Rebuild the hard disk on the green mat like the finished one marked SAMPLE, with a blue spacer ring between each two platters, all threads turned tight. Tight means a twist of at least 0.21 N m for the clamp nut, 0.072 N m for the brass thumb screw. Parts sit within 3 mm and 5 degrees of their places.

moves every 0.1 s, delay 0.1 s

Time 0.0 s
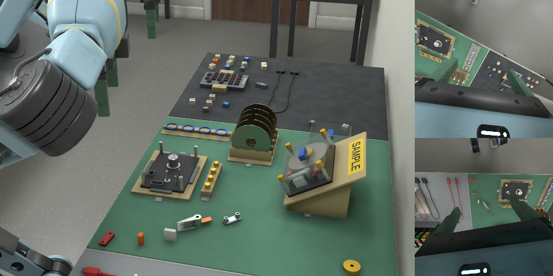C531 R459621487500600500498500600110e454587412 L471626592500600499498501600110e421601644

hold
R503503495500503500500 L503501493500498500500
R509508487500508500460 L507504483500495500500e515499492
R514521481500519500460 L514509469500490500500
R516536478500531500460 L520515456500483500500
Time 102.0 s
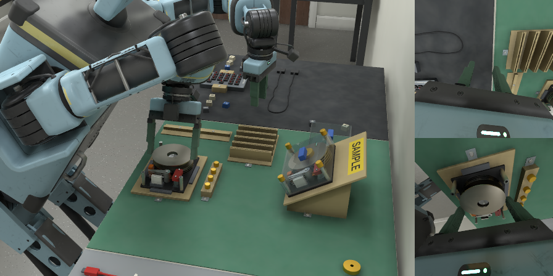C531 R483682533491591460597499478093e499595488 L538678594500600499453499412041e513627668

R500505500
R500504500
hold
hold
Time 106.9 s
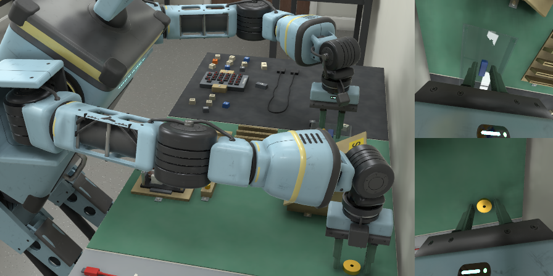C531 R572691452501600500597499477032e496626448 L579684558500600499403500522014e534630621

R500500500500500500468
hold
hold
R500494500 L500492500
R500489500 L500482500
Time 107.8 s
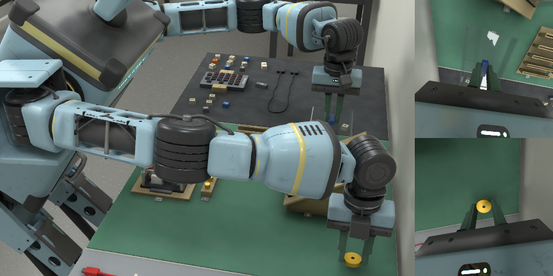C531 R573686452501600500597499477031e495624448 L580669558500600499403500522013e534622620

L500475500
L500483500
L499492500
hold
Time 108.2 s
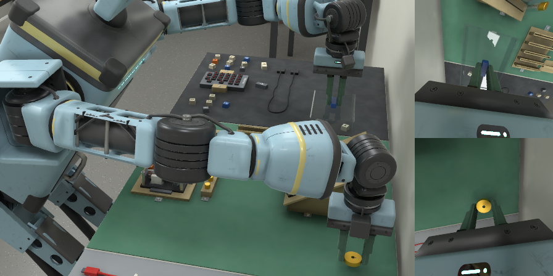C531 R572686452501600500597499477031e495624448 L580662558500600499403500522013e534619619

L500500500
hold
B499500500
B491496500
B478490500
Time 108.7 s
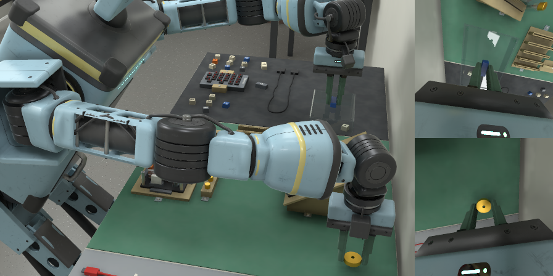C531 R572687452500600500597500477031e494624448 L579662558499600499403499522013e532619619

L497497499 B465484500
B457481500
B457481500
B464484500
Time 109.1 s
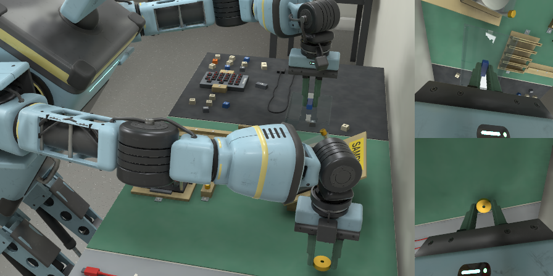C531 R552686448501600500597499477031e476624444 L559661554500600499403500523013e514619615

B478490500
hold
R503502501
hold
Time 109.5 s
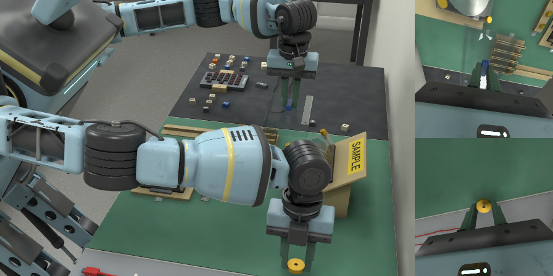C531 R547686446501600500597499477031e469624443 L554661553500600499403500522013e508619614

hold
hold
hold
hold
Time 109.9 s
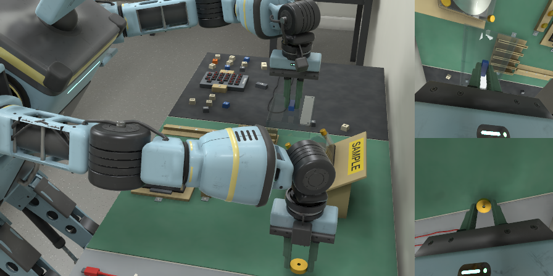C531 R547686447501600500597499477031e470624443 L554661553500600499403500522013e508619614

hold
hold
R494499509500495500500
R487497519500489500500
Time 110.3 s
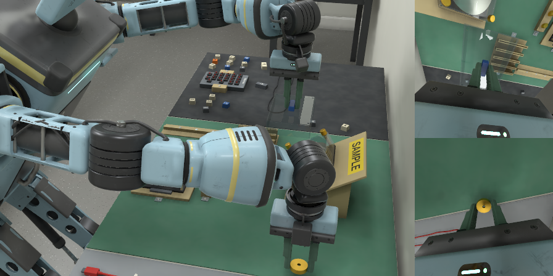C531 R546686448500600500598499480031e469623442 L554662553500600499403500522013e508619614

R478494530500480500500
R472492539501471500500
R469491544501463500500
R468490546500458501500
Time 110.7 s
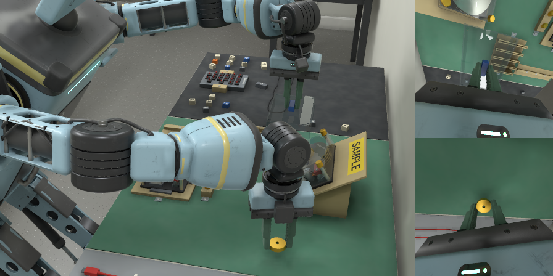C531 R535683464501600500598499521031e463618434 L554661553500600499403500522013e508619614

R468490545500455501500e495488497
R469491544500452501500
R470491542501452501500
R472491540501453501500
